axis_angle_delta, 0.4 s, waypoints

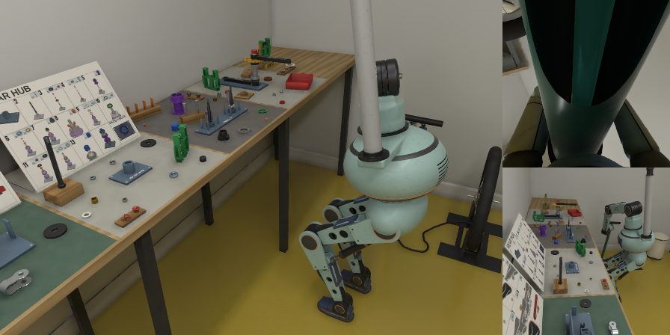R -50 -694 571, -50 -86 0, 75 -44 49, 0, tips 0 -12 143, 2 -3 143, -7 2 142. Base. Camera -461 1255 1428, 53 -69 -50, -81 -59 -4

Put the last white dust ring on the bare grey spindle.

position: -0.1 0.2 0.0; rotation: 0.28 -0.69 0.66 0.4; gripper: 3.6; thumb: 0.0 2.7 -2.1; index: -3.3 -1.7 -4.1; middle: 3.0 -1.8 -3.4
base: -0.1 0.2 0.0
